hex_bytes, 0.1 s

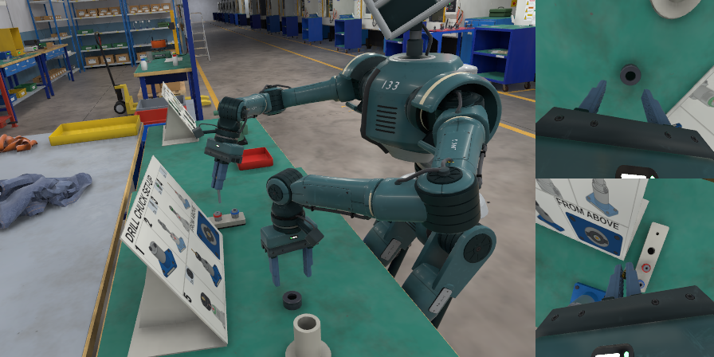R -172 450 1051, -28 93 -24, -68 -1 74, 7. L 14 541 745, 1 100 0, -94 1 -35, 63. Base. Camera 1406, -3 39 92, 100 7 0

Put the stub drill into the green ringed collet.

79470F75780A8037F2FF18008008008008008006E7800800800
